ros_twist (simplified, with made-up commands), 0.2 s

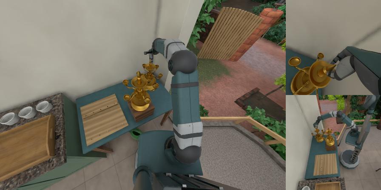R 754 143 354, 0 1 -100, 99 17 0, 11, tips 12 29 124, 17 65 126, 7 45 70. Base. Head 3 56. Camera 11 176 895, 56 3 -83, 5 -100 0

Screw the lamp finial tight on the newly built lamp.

twist: {linear: {x: 0.000, y: 0.000, z: 0.000}, angular: {x: 0.00, y: 0.00, z: 0.00}}
gripper: {position: 0.014}
thumb: {thumb_x: -0.016, thumb_y: -0.079, thumb_z: 0.016}
index: {index_x: -0.008, index_y: 0.073, index_z: 0.015}
middle: {middle_x: 0.000, middle_y: 0.000, middle_z: 0.000}
cmd_vel: {linear: {x: 0.000, y: 0.000}, angular: {z: 0.00}}
head: {pan: 0.00, tilt: 0.00}
